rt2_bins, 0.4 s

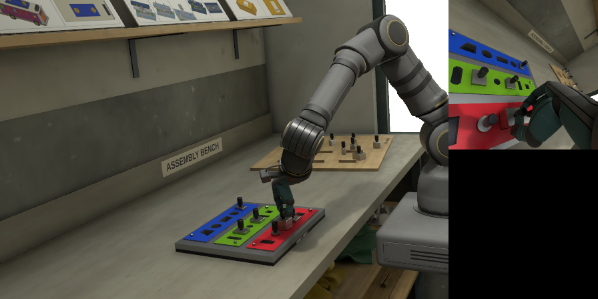R 346 254 49, 2 -2 -100, 69 -72 3, 3, tips 14 26 90, 16 47 92, 5 37 52. Base. Camera -129 1218 433, 52 -83 -21, -85 -51 -10

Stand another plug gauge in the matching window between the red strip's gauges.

0 128 128 122 128 128 128 254 128 128 128 128 128 128 128 128 128 128 128 128
